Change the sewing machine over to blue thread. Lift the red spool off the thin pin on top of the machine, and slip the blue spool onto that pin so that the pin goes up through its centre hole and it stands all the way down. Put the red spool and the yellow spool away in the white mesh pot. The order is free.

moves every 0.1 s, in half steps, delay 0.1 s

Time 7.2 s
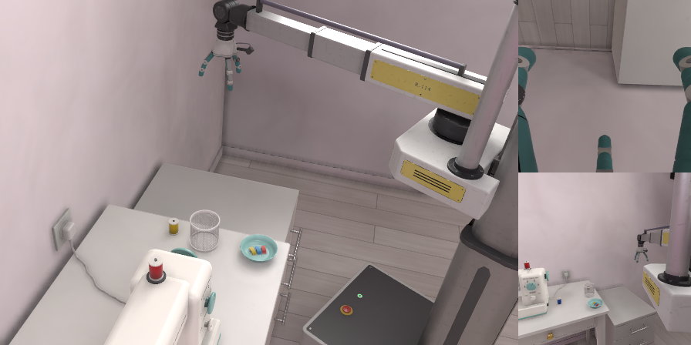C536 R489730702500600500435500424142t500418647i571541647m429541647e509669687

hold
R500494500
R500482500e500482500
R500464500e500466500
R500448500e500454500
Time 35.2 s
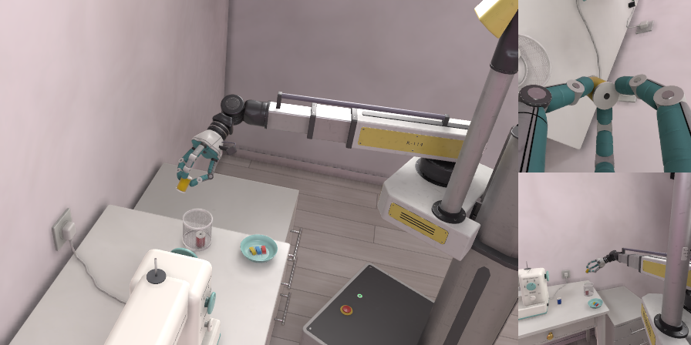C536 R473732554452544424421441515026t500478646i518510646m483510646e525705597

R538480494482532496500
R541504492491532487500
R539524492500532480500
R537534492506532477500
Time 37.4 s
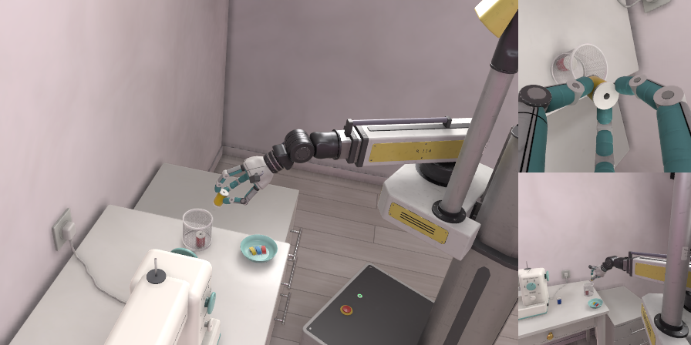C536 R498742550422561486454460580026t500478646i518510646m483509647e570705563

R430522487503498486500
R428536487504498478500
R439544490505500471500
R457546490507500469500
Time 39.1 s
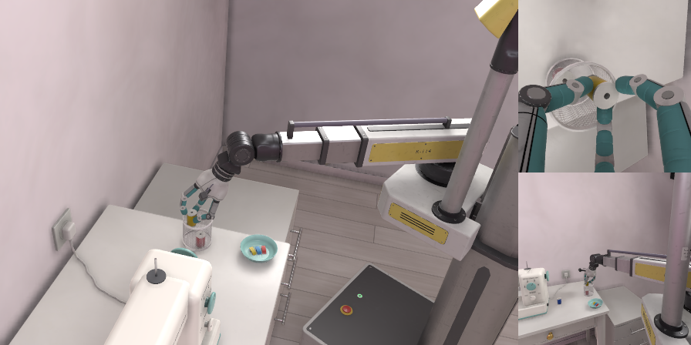C536 R477759546452587491441476577028t500477647i519511647m482510647e532705556

Rt500499499i501500499m499500499
Rt500499500m499501500
Rt500495500i505503500m496503500
Rt500493500i506504500m493504500
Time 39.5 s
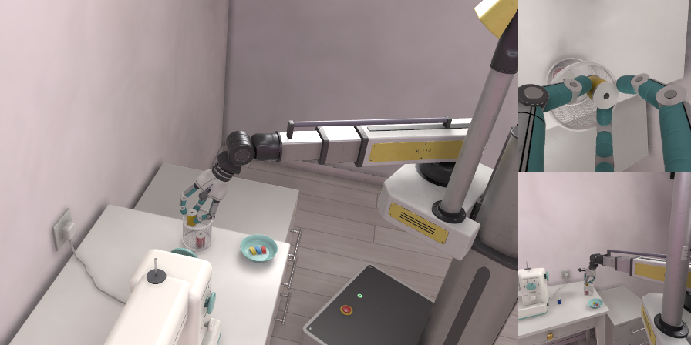C536 R477759546452587491441476577030t500476646i520511646m481511647e531705556

Rt500495500i505503500
Rt500498500
hold
hold
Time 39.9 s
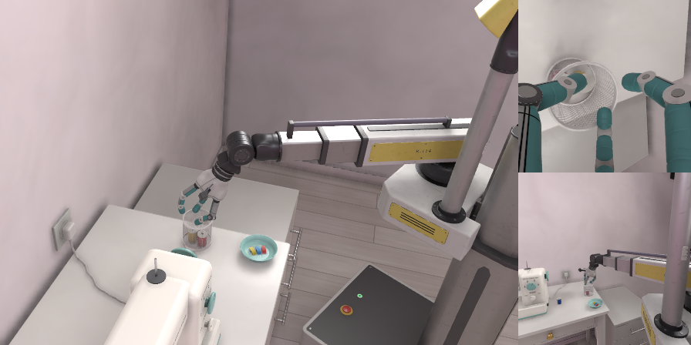C536 R477759546452587491441476577043t500470646i526515646m475514647e531705556

R502496500498502504500
R502490502499502510500
R506478501496500520500
R508468499495498527500t500498500i502501500m498501500
R515462487493492529500t500495500i505503500m495503500
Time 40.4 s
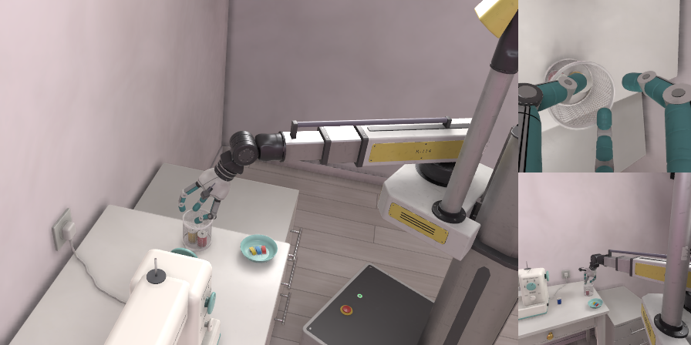C536 R477757546447584490443473577043t500470646i526515646m474514647e535705556

R517462470493484529500t500495500
R523470450494474521500t500496500
R526482437493468513500
R525490427495464507500m499501500
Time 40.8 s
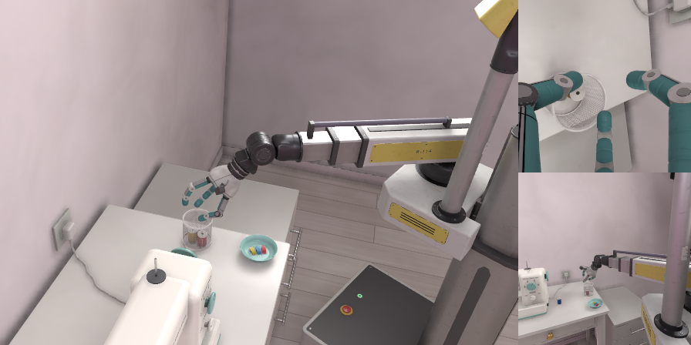C536 R481749540434572480441466573054t500465646i530517647m470517647e546705557

R525492427496462502500
R525492427496462502500
R525490427494462505500
R525488427493462507500
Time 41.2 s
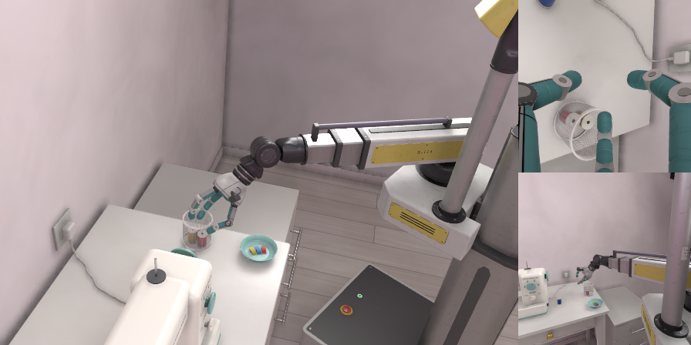C536 R486747525439569462425466557055t500464646i531517647m469518647e548705554

R525484427493464509500
R526480431493466511500
R524480435493468511500
R517482450495476509500
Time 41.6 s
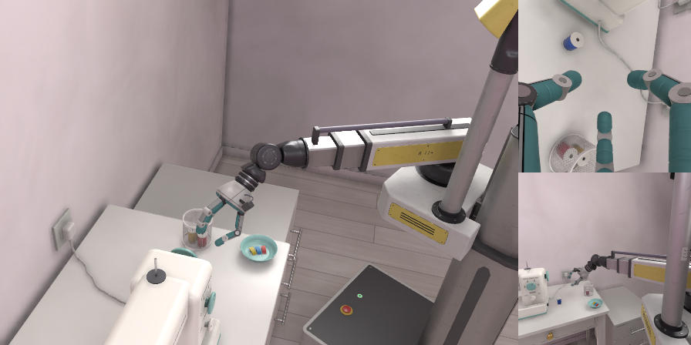C536 R491744510447564445416463539055t500464646i531517647m469518647e548705550

R511488465495484507500
R506492483
R503496494498496500500
hold
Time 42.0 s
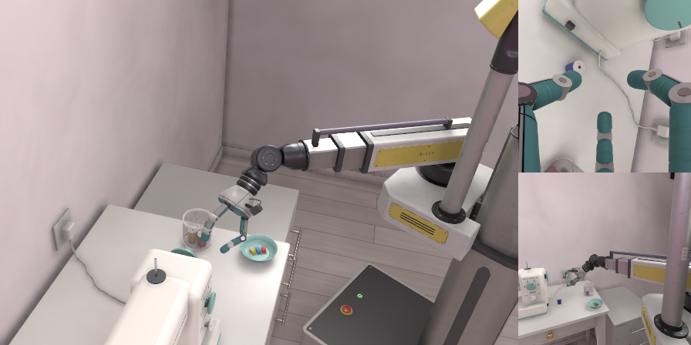C536 R494742502451559436413460529055t500464646i531517647m469518647e548705548

hold
hold
R500504502
R500516502e500516500
R500534500e500532500
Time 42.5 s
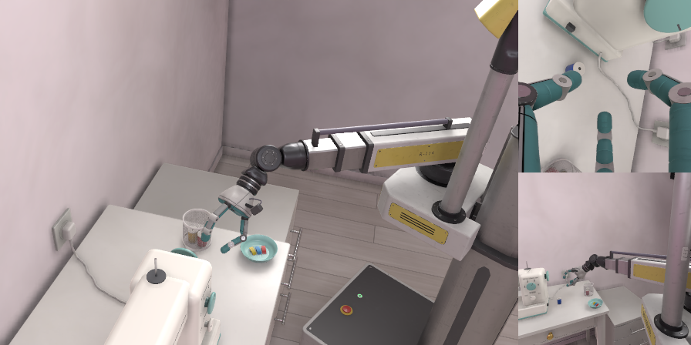C536 R494742502452559436413460529055t500464646i531517647m469518647e548705548

R500550500e498544498
R500560500e496550496
R500560500e496548496
R500558500e498548496
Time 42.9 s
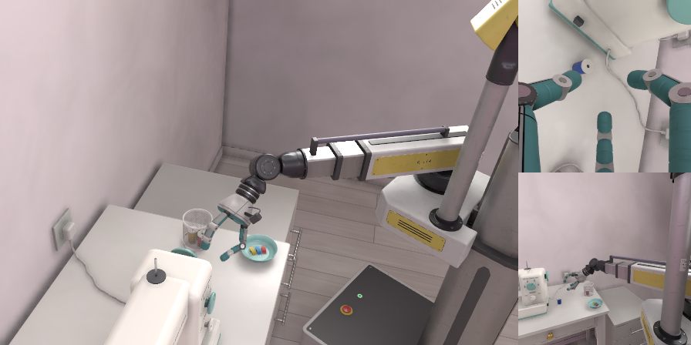C536 R494750502452560436413460528055t500464646i531517647m469518647e547713548

R500550500e500548500
R500536500e502542504
hold
hold
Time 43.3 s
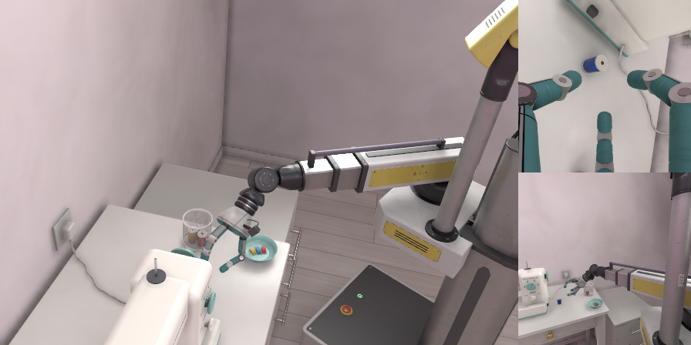C536 R494760502452560436413460528055t500464646i531517647m469518647e547723548

hold
hold
hold
R493508491504500498500
R484516479510500495500
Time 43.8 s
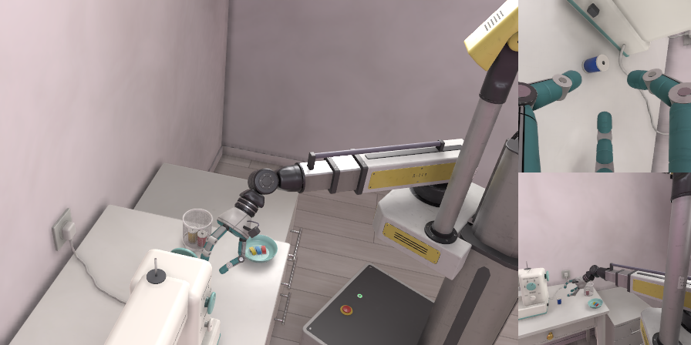C536 R494760502452559436413460529055t500464646i531517647m469518647e548724548

R470528463515500491500
R463538451521500486500
R459544446524500482500
R461546448526498479500t500501500i499499500m502499500
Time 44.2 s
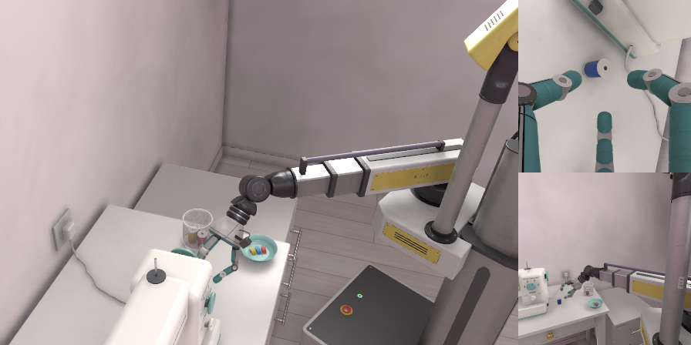C536 R489765496456568442411463525055t500464646i531517647m469518647e540724539

R470542461524500482500t500505500i496498500m505497500
R481534472523500484500
R491524487517500488500t500505500i496498500m505497500
R493516491513500491500t500501499m503499499
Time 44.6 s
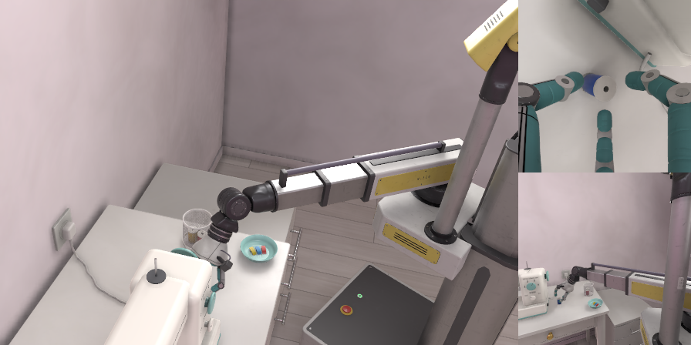C536 R483774488465582454406471519048t500468646i528516646m473516647e527724525

Rt500506498i492496497m508496497
Rt500502500i498499500m501500500
Rt500504500i495497499m505497499
Rt500498501i502501501m497501501
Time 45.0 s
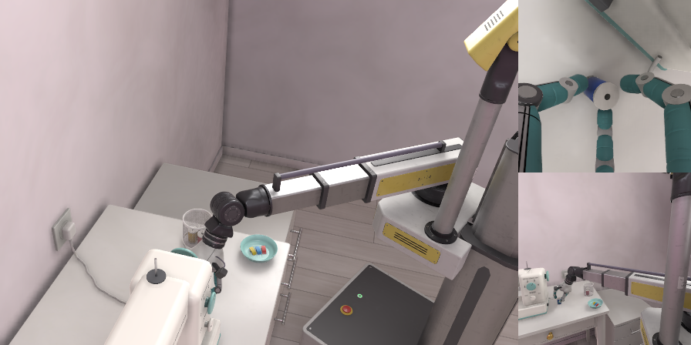C536 R482776487469586459405474518037t500473645i523513645m478513645e524724521

Rt500499501i502501501
Rt500501501i500500501m500500501
Rt500504501i497498501m503498501
Rt500505500
Rt500506500i496497500m504498500
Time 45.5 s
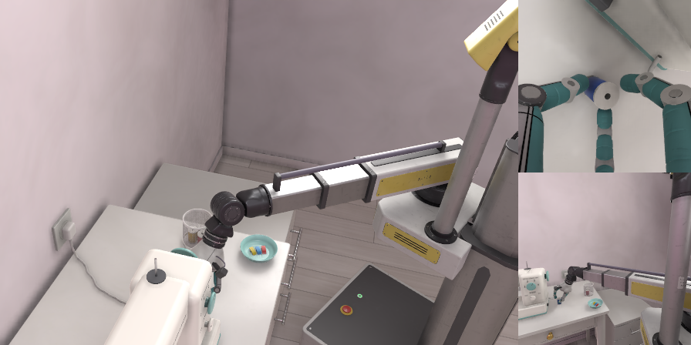C536 R482776487469586459405474518037t500474647i523513647m478513647e524724521

Rt500506500i495497500m505497500
Rt500505500i495497500
Rt500502499i498499499m501499499
Rt500506497i492495496m507496496
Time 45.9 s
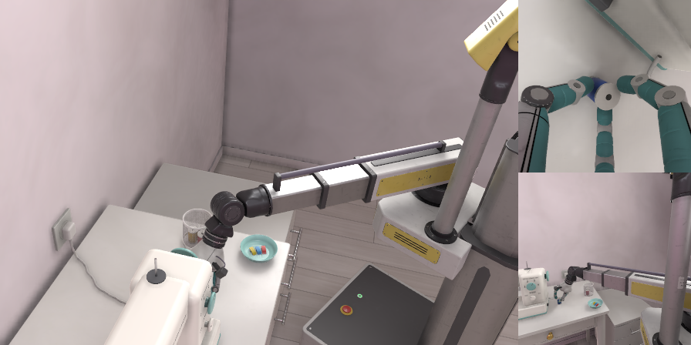C536 R482776487469586459405474518029t500479648i520512648m481511647e524724521

Rt500511495i486491492m513492493
Rt500514493i483489490m517490491
hold
Rt500511495i487492494m514492493
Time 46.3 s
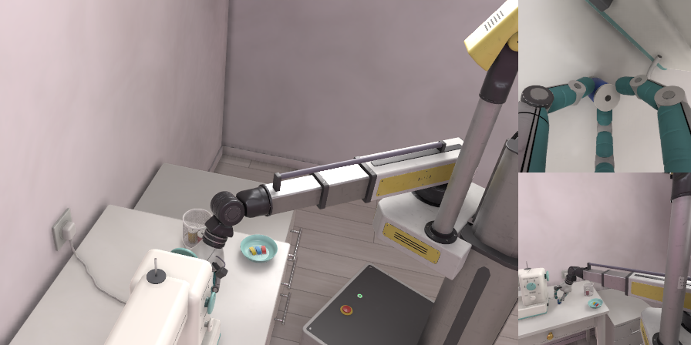C536 R482776487469586459405474518026t500480647i518511646m482510646e524724521

Rt500509497i490494496m511494495
hold
Ri490493495
Rt500509496i489493495m511493495
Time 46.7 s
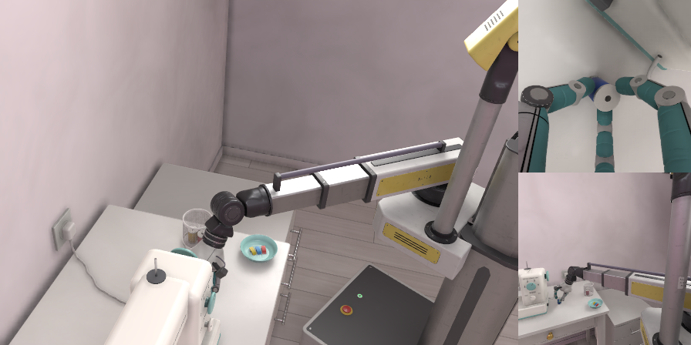C536 R482776487469586459405474518026t500480647i518511646m482511646e524724521

R500496500496500502500
R500490500492500505500
R502480502487500509500
R502472504481500514500
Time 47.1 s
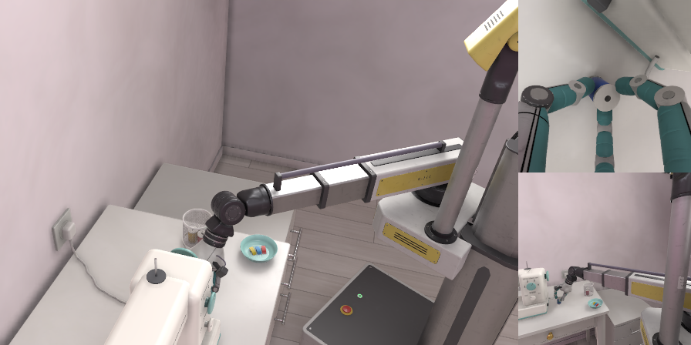C536 R482775487468584457405473518026t500480647i518511646m482510646e525724522

R502462504476500518500
R502456502474500521500
R502454502474500521500
R500456502478500518500
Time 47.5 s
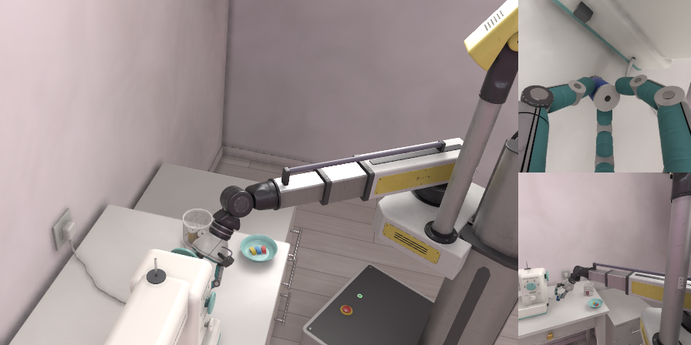C536 R482768487459573445409466523026t500479647i518511646m482510646e531724529

R500466502483500514500
R500476500489500509500
hold
R500494500496500500500
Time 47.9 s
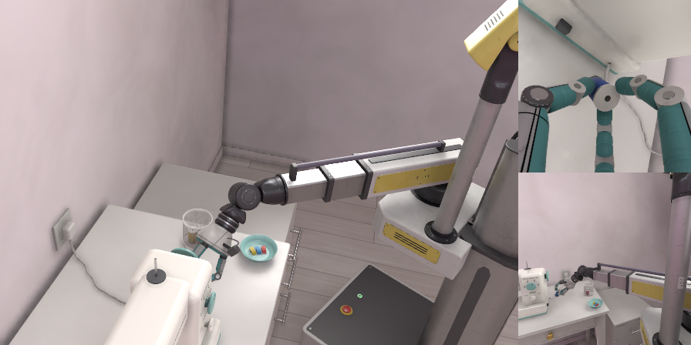C536 R482761487452561437413460528026t500479647i518511646m482510646e535724534

hold
hold
hold
hold
R500494500e500494500
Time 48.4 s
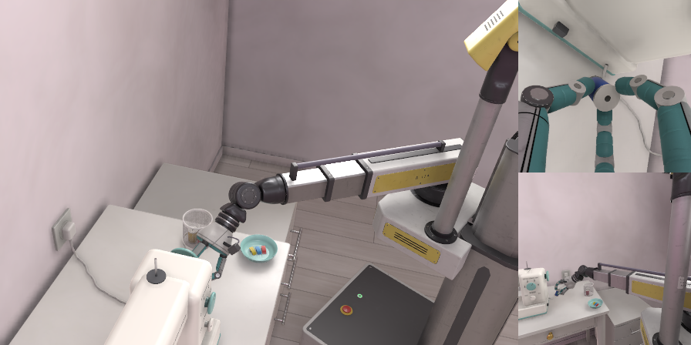C536 R482760487452560436413460528026t500479647i518511646m482510646e535724534

R500486500e500486500
R500476500e500476500
R500470500e500470500
R500462502i490493496e500462500
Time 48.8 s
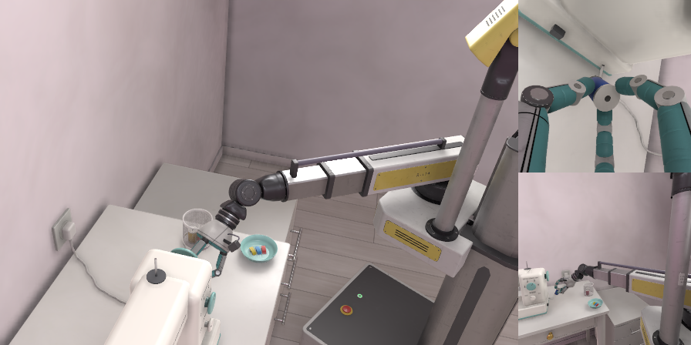C536 R482757487452560436413460528026t500479647i518511646m482510646e535721534

R500456502e500458500
R500448500e502454502
R500442500e502452502
R500438500e504452504
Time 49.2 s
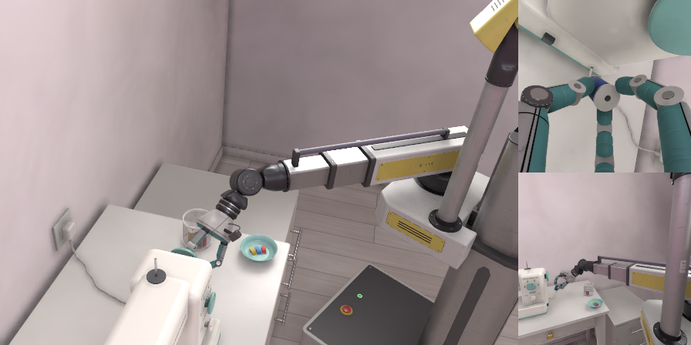C536 R482748487452560436413460528026t500479647i518511646m482510646e535713534

R502442500e502452504
R500444500e502452502
R500446500e500452500
R500448500e500452500
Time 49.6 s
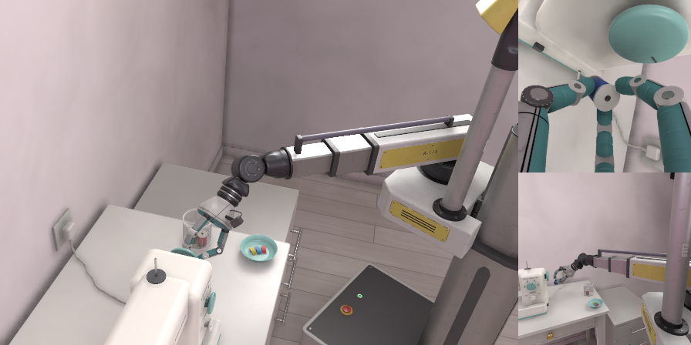C536 R482738487451559435413459529026t500479647i518511646m482510646e536703535

R500446500e502452500
R500444500e502452502
R500444502e502452502
R500444502e502452502
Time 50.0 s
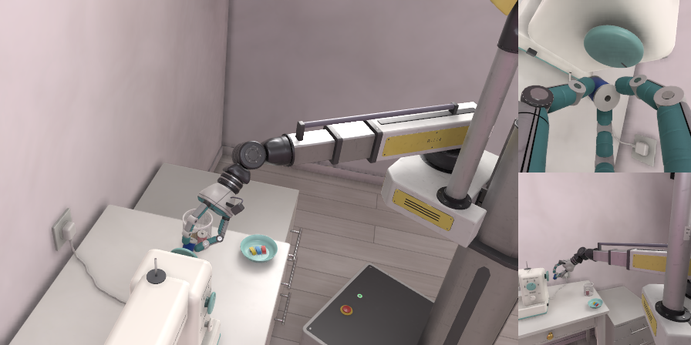C536 R482728487451559435413459529026t500479647i518511646m482510646e536693535

R500444500e500452500
R500444500e500452500
R500448500e500452500
R500448500e500452500
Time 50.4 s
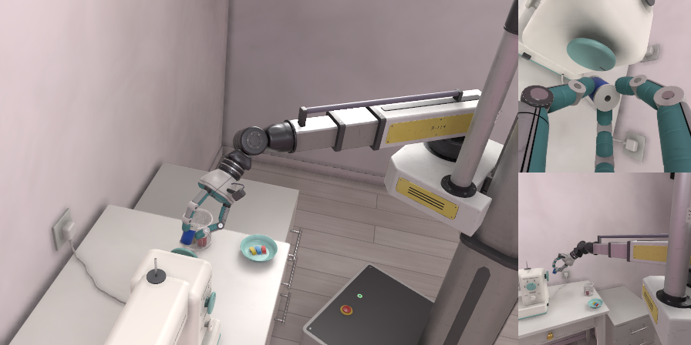C536 R482718487451558435413459529026t500479647i518511646m482510646e536683535

R500446500e500452500
R502444500e502452500
R502444500e502452502
R500446500e500452500
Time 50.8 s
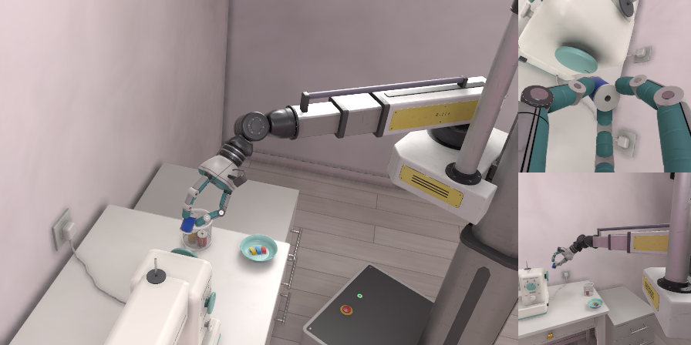C536 R482708487451559435413459529026t500479647i518511646m482510646e536673535

R500446500e500452500
R500446500e500452500
R500444500e500452502
R500446500e500452500
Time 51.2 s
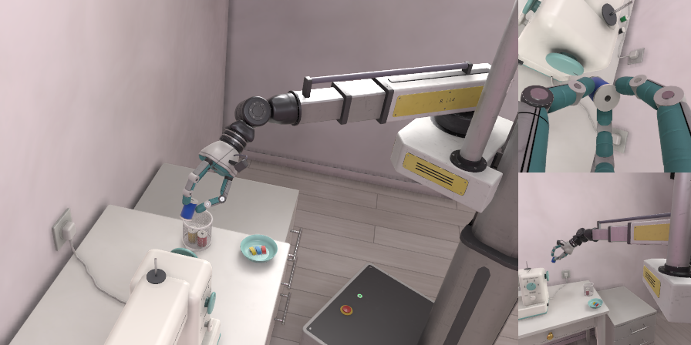C536 R482698487451559435413459529026t500479647i518511646m482510646e536663535

R500446500e500452500
R500444500e500452502
R500446500e500452500
R500446502e500452500
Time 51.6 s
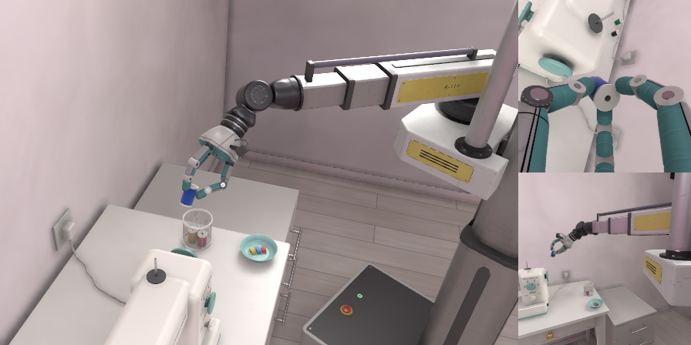C536 R482688487451558435413459529026t500479647i518511646m482510646e536653535

R500446500i491492495e500452500
R500446500e500452500
R500448500e500452500
R500454500e498452498
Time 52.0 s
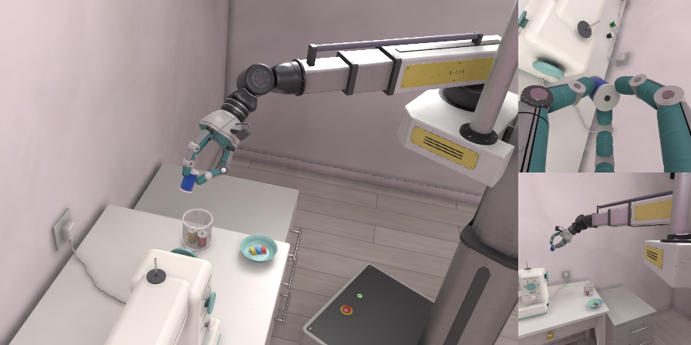C536 R482678487451559435413460529026t500479647i519510646m482510646e536643535

R500462500e498456496
R500472500e498468498
R500482500e500480500
R500490500e500490500
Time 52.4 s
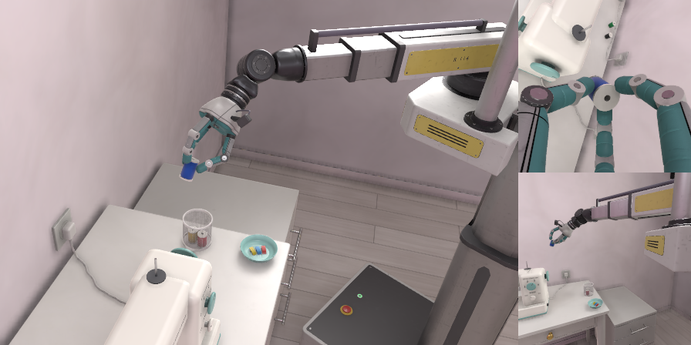C536 R482671487452560436413460528026t500479647i519510646m482510646e535634534

hold
hold
Rt500510496i490494496m510493495
hold
hold
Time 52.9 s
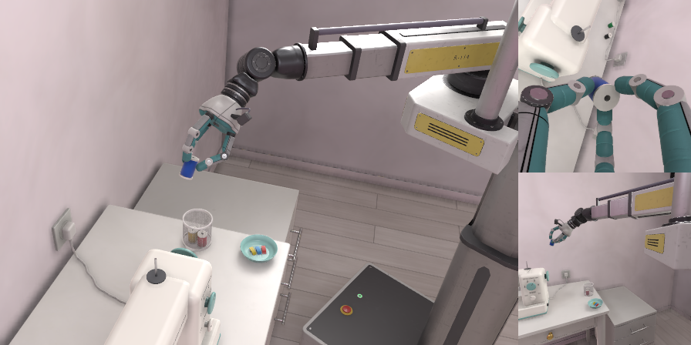C536 R482670487452560436413460528026t500479647i519510646m482510646e535633534

R497500488
R491500469500502500500
R482500441500506498500
R474502420500508496500
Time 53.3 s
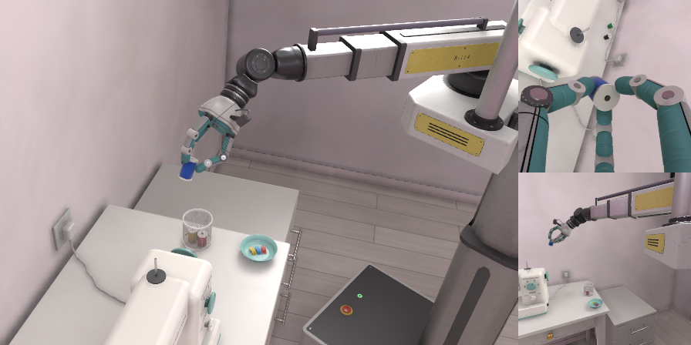C536 R481670484452560436413460529026t500479647i518510646m482510646e534633532

R469512405503508492500
R466524401511510487500
R471540406518510482500
R474548418524508478500
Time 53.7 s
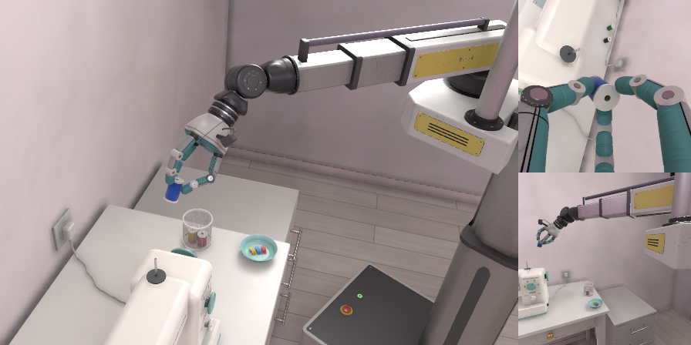C536 R475673467451564441413464533026t500479647i518510646m482510646e528633514

R477550432528508475500
R480548442528508475500
R485540451526506477500
R488532461522506480500
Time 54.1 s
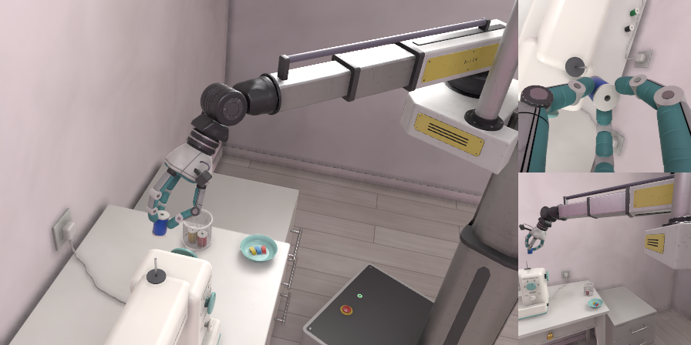C536 R470683453460581457410472532026t500479647i518510646m482510646e517633492

R489522473517504484500
R494512480511502491500
R497506490506500495500
hold
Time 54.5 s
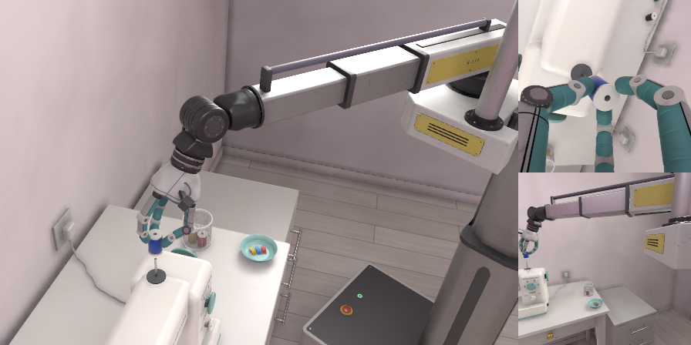C536 R468688447468589468408478532026t500479647i518510646m482510646e509633480

hold
hold
hold
R500504500
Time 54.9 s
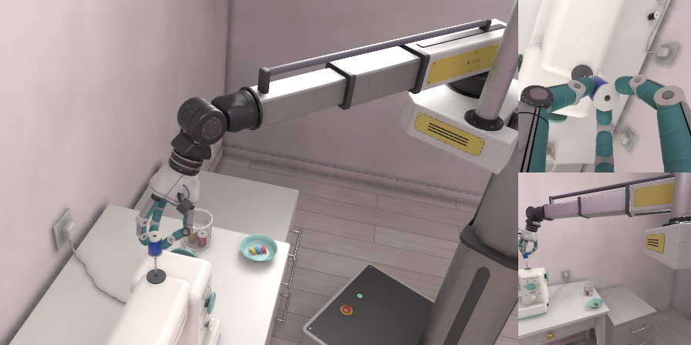C536 R468688446469590469408479532026t500479647i518510646m482510646e509633479

R500516500e502516498
R500534500e500532498
R500550500e500544496
R500558500e497550494
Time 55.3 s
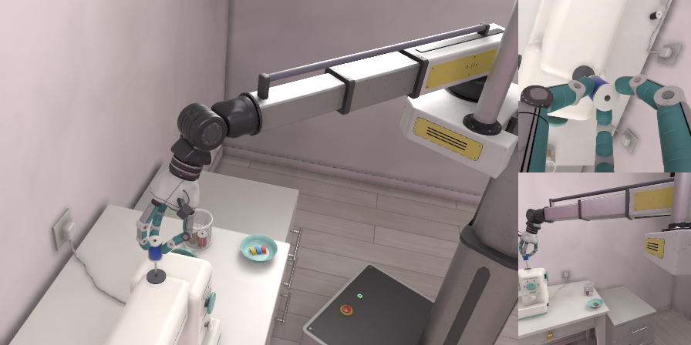C536 R468693446469590469408479532026t500479647i518510646m482510646e509636479

R500560500e497548494
R502554502e500548498
R500540502e504544504
R500522502e504524504
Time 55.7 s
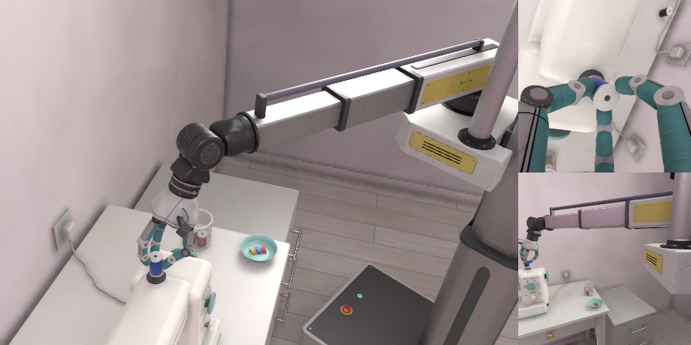C536 R469703446469590470407479532026t500479647i518510646m482510646e508646478

hold
hold
Rt500508497i493495497m508494496
Rt500503499i498498499m503498499
Rt500499500i501500500m499500500
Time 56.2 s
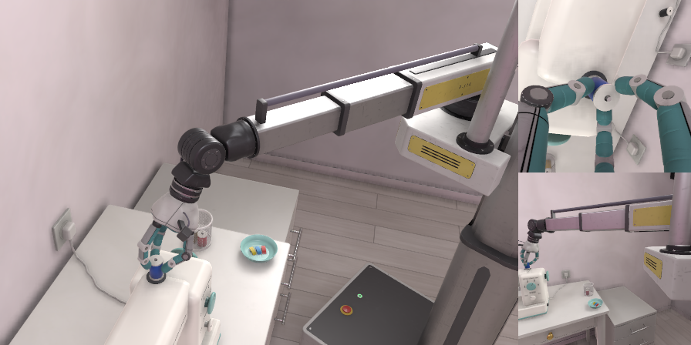C536 R468705446469590469408479532026t500479647i519510646m482510646e509650479

hold
Rt500499500i501500500m499501500
Ri501501500
Rt500497500i502502500m498502500
Rt500493500i505503500m495503500
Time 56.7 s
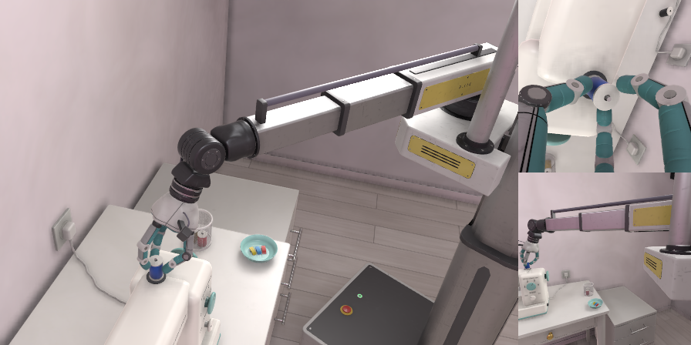C536 R468705446469590469408479532031t500477647i520511647m480511647e509650479

Rt500492500i506504500m493504500
hold
Rm497502500
hold
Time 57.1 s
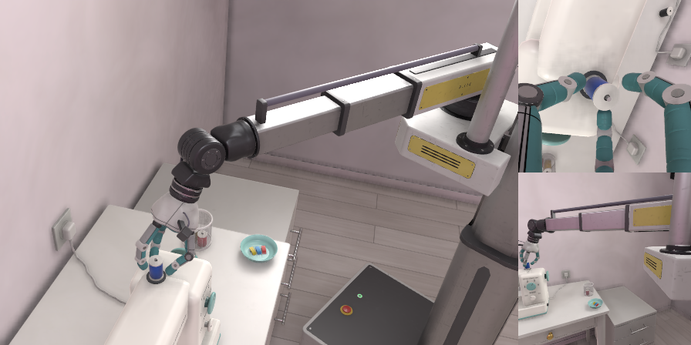C536 R468705446469590469408479532045t500469647i526515647m474515647e509650479

Rm499501500
R502496502498500502500t500496500i504502500m496502500
R504490504495500507500m496503500
R507480507487500513500m497502500
R511472511482500518500
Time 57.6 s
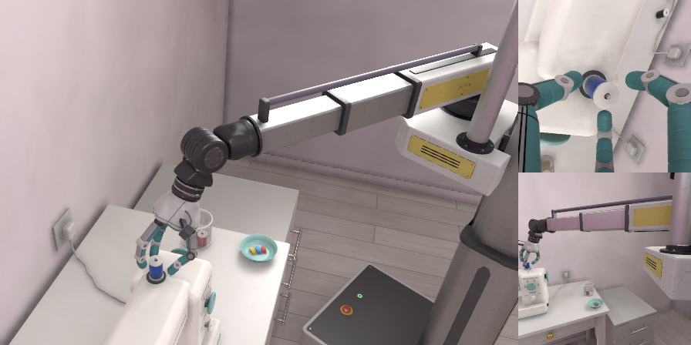C536 R469704446466588467408477532053t500465647i529517647m470517647e510649480

R522464524478500522500
R538458537476500524500
R553454553474500525500
R562452562476500524500
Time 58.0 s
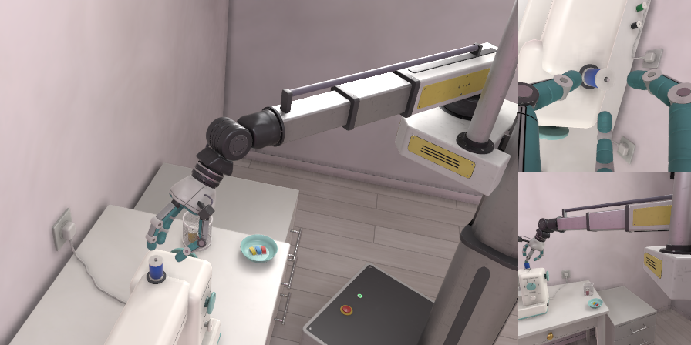C536 R474696451454576454412468536055t500465647i530517647m470518647e521649490

R562454562478500522500
R558458557482500520500
R542468542485500513500
R529478527491500509500
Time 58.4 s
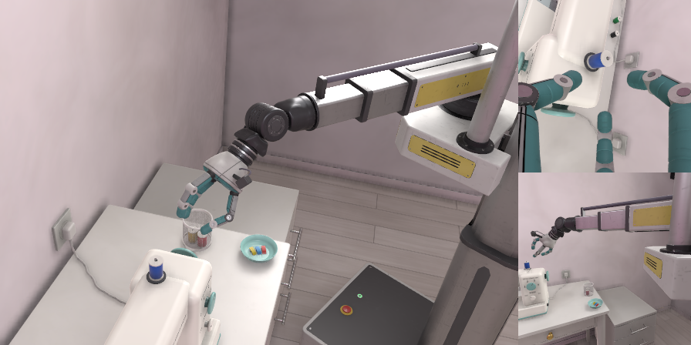C536 R486687463444561445418461541055t500465647i530517647m470518647e540649508

R513490513494500505500
hold
hold
R498500500
